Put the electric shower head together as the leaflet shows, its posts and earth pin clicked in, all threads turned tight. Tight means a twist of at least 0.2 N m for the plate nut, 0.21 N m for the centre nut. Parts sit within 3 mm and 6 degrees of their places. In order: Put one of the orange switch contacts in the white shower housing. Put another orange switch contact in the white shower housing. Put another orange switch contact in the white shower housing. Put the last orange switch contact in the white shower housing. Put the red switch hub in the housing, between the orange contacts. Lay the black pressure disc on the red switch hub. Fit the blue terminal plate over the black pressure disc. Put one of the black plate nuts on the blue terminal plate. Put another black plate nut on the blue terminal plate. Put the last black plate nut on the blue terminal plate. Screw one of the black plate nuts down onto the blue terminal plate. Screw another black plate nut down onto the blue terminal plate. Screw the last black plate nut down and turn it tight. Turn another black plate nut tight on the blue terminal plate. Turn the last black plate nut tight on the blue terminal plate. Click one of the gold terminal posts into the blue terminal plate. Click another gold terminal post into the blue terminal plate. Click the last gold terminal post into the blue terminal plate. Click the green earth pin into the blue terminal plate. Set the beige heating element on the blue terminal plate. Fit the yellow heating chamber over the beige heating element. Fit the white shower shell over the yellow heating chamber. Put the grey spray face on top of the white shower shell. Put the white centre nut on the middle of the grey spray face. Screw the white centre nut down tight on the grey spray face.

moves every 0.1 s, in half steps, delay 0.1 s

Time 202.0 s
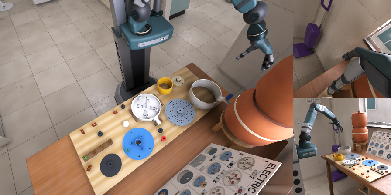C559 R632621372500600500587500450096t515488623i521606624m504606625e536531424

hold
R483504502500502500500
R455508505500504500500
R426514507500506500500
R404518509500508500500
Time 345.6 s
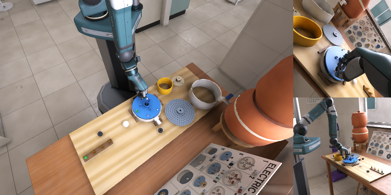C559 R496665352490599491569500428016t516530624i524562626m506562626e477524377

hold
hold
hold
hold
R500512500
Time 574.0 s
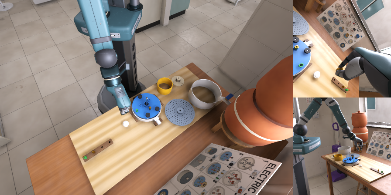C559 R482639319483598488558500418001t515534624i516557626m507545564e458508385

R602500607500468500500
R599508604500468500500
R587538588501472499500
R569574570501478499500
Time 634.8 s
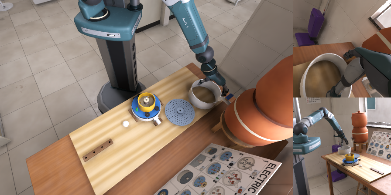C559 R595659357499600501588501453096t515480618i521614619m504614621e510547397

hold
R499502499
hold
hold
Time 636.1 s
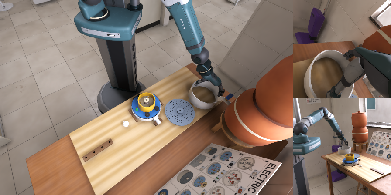C559 R591661358500600500588500453096t515480618i521614619m504614621e509544397

hold
hold
R500516500
R499534501
R499542501
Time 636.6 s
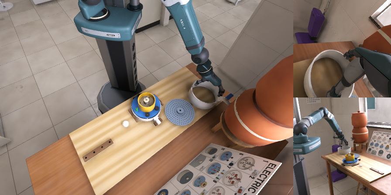C559 R591663359500600500588500453096t515480618i521614619m504614621e510547397

R500538500
R499534501
R500526500
R500516500
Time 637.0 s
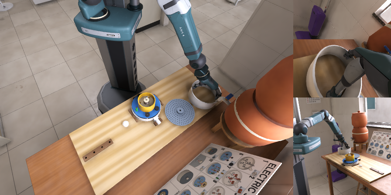C559 R590671359500600500588500453096t515480618i521614619m504614621e512553396

hold
hold
hold
Rt500493497i500512491m500512491
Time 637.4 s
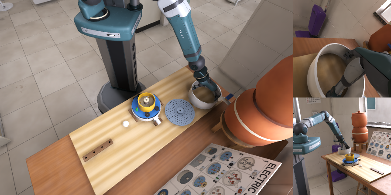C559 R591672359500600500588500453096t515480618i521614619m504614621e512553396

Rt501486491i500514490m500513490
Rt500488491i500511491m500513489
Rt500487490m499514491
Rt499485487i500504497m499517490
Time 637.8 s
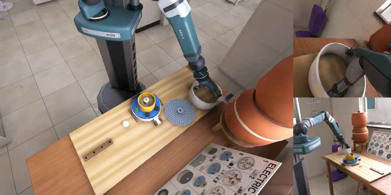C559 R591672359500600500588500453096t514479618i521625610m505618614e512553396

Rt500481484m499518490
Rt501479482i500504498m499519489
Rt503476480i500504497m499521488
Rt503474478i500505496m498522486
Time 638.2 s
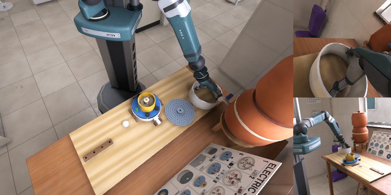C559 R591672359500600500588500453096t513480616i521625610m505619614e512553396

Rt504472476m498524485
Rt505470474i501506496m498525484
Rt505468472i501507496m498527483
Rt506466469i501507495m498529481
Rt506464467i501508495m498530480
Rt507464466m497531479
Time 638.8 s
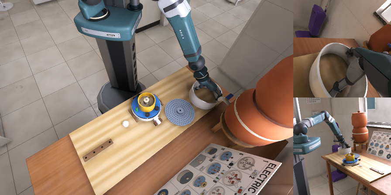C559 R591672359500600500588500453096t513479616i521625610m505619614e512553396

Rt508464465i501509494m497532477
Rm497533475
Rt508463465m497534474
Rt509463465i501510493
Rt509463464m497534473
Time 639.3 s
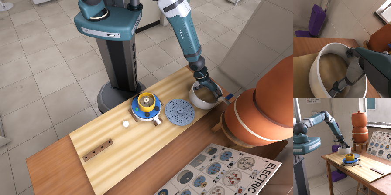C559 R591672359500600500588500453096t515480617i521626610m505621614e512553396

Ri501510493m496534473
Rt507462463m496534473
Ri501510492
Rt508462463m496534473
R499494501
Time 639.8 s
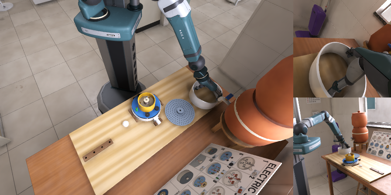C559 R591672359500600500588500453096t516481617i521627609m505622614e512553396

R491476508m495534472
R483458519500498500500t507462462
R467444535
R452438546500496500500i501510492
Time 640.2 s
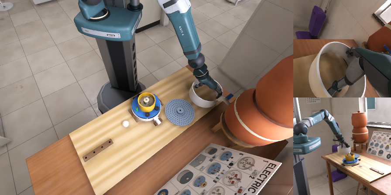C559 R588666361500600500589500454096t517481618i521627609m505622614e510544398

R437434541500498500500
R424432528500502500500t507462461m494534472
R413430511501506501500
R402430496501510501500i501511492
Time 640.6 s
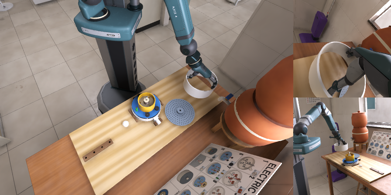C559 R574653369501600500589499454096t517481618i521627609m505623614e500525402

R394438482501514501500
R389450471501516501500t509461461
R386464462501520501500
R385476455501522501500t510461461
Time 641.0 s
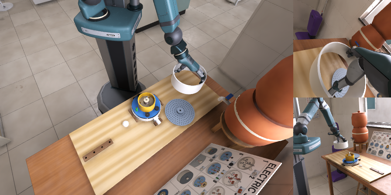C559 R553641365501600500583499445096t516482618i520628609m504623614e486512402

R382490446501524501500t510461461
R383498441500526503500i502510493
R384502439501528501500
R384504439501528501500t509461461
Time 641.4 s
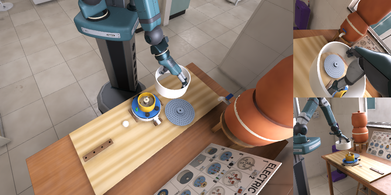C559 R529639354501600500572500431096t518482618i521628609m504623614e476507398

R390504442499528501500i503511492m495533473
R399504447499526501500
R423504457499520501500
R447502470501514501500
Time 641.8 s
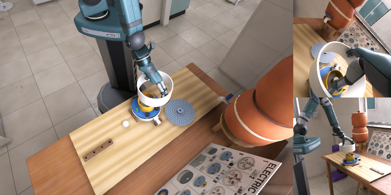C559 R509640344501600500558500418096t518482618i521628609m504624614e468506393

R471500484i503510492m494532473
hold
hold
Rm494531473
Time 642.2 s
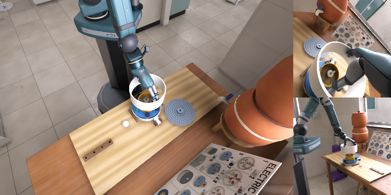C559 R504640341500600501554500416096t518482618i521628609m504624614e467506392

Ri503510492
hold
hold
R499524499
R497552500
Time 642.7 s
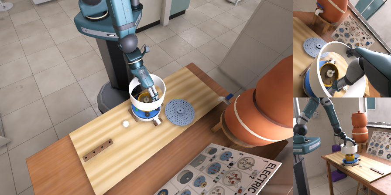C559 R504642341500600500554500416096t518482618i521628609m504623614e467507390

R497570500500500500500
R497572500t507461461
R497560500
R499542501
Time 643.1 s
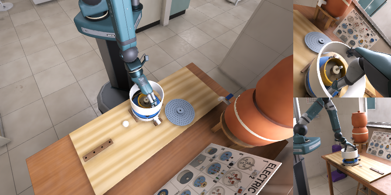C559 R503656341500600501554501416096t518482618i521628609m504623614e473518381

R499522501i504510492
R500506500
hold
Rt507461461m493531474
hold
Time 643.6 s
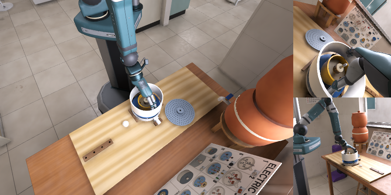C559 R503659341500600500554500416096t518482618i521628608m504623614e474520379

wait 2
R500516500t507461461
R499534499
R499534499
R500520500t507461461
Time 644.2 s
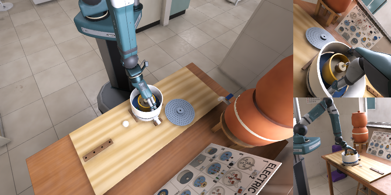C559 R503664341500600500554501416096t518482618i521628608m504623614e476525376

R499508501
hold
Rt507461461
Rm492531474
hold
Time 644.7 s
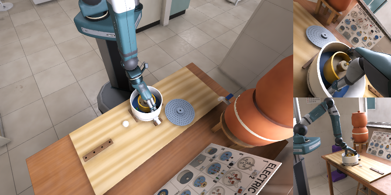C559 R503665341500600500554500416096t518482618i521628608m504623614e476526376

hold
R500506500t507461461m492530474
R500510500
R500508500
Rt507461461
Rm492531474
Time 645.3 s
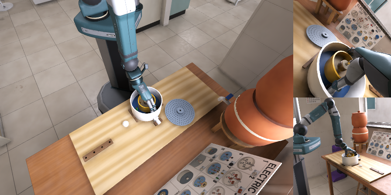C559 R503667341500600500554500416096t518482618i521628608m504623614e477527375

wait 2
Rt500477484i501493507m498507499
Rt498483489i500491508m499501501
Rt498485490i500494504m500499502
Rt498491494i499495502m500502499
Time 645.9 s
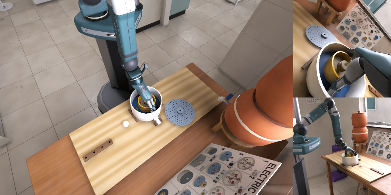C559 R503666340500600499554499416096t517478616i521620615m504617617e477527375

Rt499505502i499488504m500497500
Rt499521508i499479507m499492501
Rt501530509i500475507m499488503
Rt501529506i500480505m500489504
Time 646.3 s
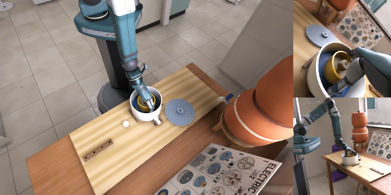C559 R503667341500600500554500416096t516493623i520604621m504609618e477527375

R501500501500500500500t501516503i500486505m500493504
R500502500t501505500i499491504m500499503
Rt502494498i500496503m500503501
R499492501t503486495i500501500m500506499
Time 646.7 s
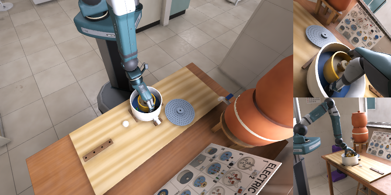C559 R504667340501600500554499416094t514496623i520605622m504605623e477527375

R497476503t502482494i500506499m500508499
R497460503t499487496i501501501m500501502
R497452500t496491496i501512494m500509496
R499454499t497496498i501509495
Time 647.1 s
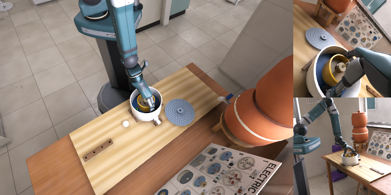C559 R503659341500600500554500416096t515478618i521610621m504611622e474521379

R500462500m500507496
R500474500t502498499
R500488500
hold
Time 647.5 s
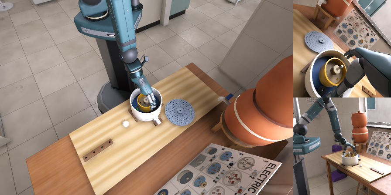C559 R503654341500600500554500416096t515476616i522618617m504618618e472516382

R500500500
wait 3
Rt500501501i500499501
Rt500505503i501495504m501497502
Rt500509505i502490506m502492505
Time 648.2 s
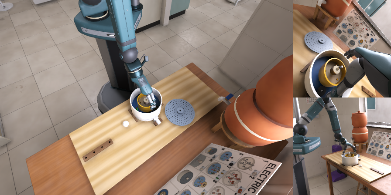C559 R503654341500600500554500416096t515477617i522616618m504618619e472516382

Rt500510506i502489506m502490506
Rt501508504m502491505
Rt500505502
Rt500502501m500498501
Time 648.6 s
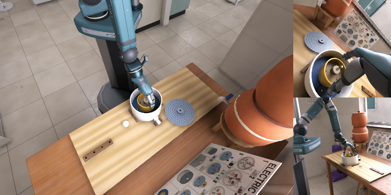C559 R503654341500600500554500416096t516487623i524606624m507607625e472516382

hold
hold
hold
R517480495500498500500t500506501i500493501m500494500
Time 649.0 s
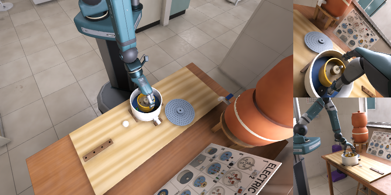C559 R503654341500600500554500416096t515488623i524606624m506606625e472516382

R540464490500494500500t500512501i500485501m500488500
R573462483500488500500t500512501i500486500m500488500
R601474478500484500500t500513500i500489500m500488500
R617494474500482500500t500512500i500488500m500488500
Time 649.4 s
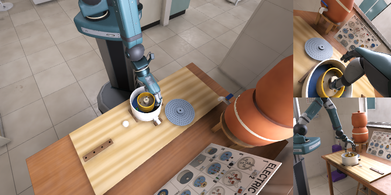C559 R517647337500600500560500420074t515502624i524589625m506593625e475514387

R618516473500484500500t500513500i500489500m500488500
R612540476500486500500t500505500i500495500m500490500
R599560480499488499500t500504500i500497500m500495500
R580568485499492499500t500503500m500497500
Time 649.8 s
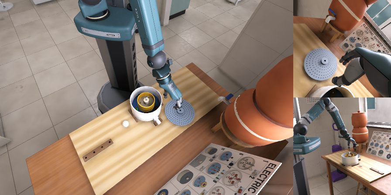C559 R540654332499600501568501427052t515512624i524580625m506580625e487526383

R561566489499494499500t500504500i500497500m500498500
R540552492t501516498i500491499m500492498
R526536495499498499500t500505500i500498500m500497500
R511518497t499497500i500503500m500502500
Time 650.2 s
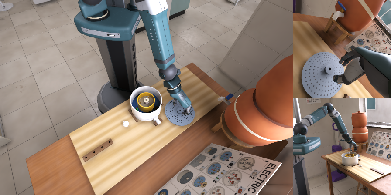C559 R550665330499600501571501429035t516523624i524573625m506574624e493538380

hold
hold
Rt500498500
hold
hold
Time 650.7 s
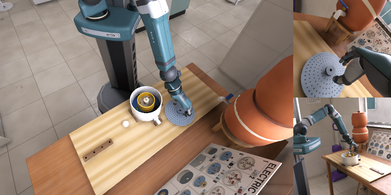C559 R550666330500600500571500430048t515515624i524578625m506578625e494539380

hold
R504514507500498500500
R510530513
R512538513500498500500
R511538512500498500500
